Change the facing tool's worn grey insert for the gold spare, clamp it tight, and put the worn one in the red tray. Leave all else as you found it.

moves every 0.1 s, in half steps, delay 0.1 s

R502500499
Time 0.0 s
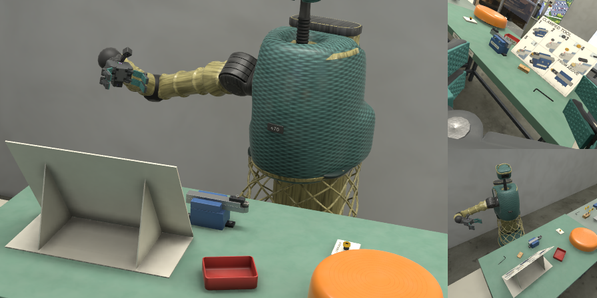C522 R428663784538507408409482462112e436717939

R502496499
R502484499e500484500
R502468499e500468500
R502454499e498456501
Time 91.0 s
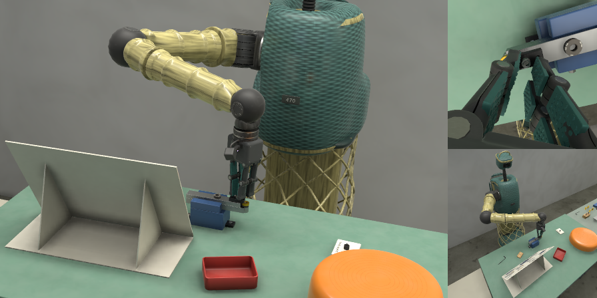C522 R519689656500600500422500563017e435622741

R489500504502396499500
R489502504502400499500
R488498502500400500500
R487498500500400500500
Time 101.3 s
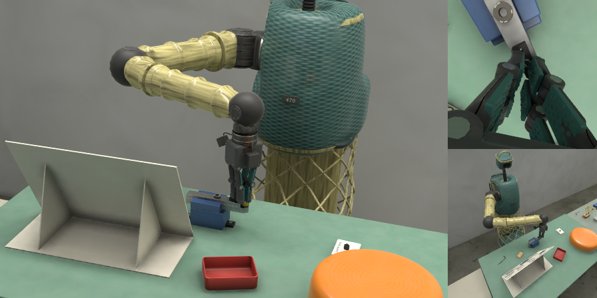C522 R518690649500600500586500551009e437635737

R491500497500586500500
R487500498500604500500
R488500502501604502500e494496506
R489500504501606502500e494496506
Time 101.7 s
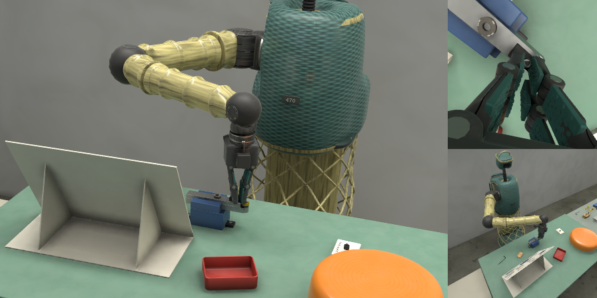C522 R516690649501600500600499493009e435633739

R489500505501604502500e494494506
R490500509498602501500e490492509
R493500511500602500500e490492509
R495500512500602500500e494494506
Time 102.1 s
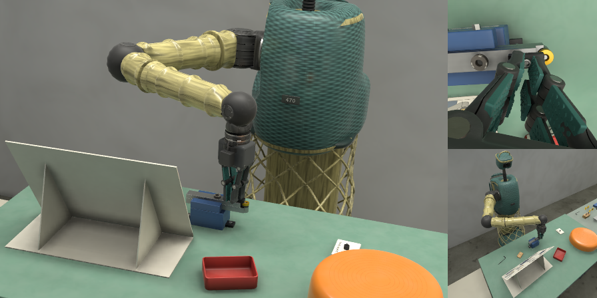C522 R513690650500600499566499425008e433632741

R498500513501600502500e494496506
R500500513501600502500
R502500514500600500500
R504500513500600500500
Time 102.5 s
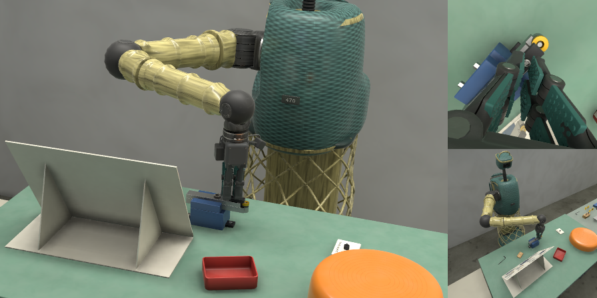C522 R513690653499600499498499400008e432630742

R506500513500600500500
R510500512500600500500e499494503
R511500509500600500500e500500500
R511502507499600498500
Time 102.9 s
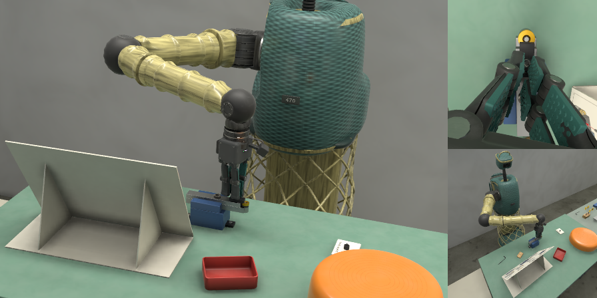C522 R514690655499600499430499429008e432628743

R513502507499600498500
R514502504500602500500
R515500500500600500500e510490493
R514500498500600500500e508496493
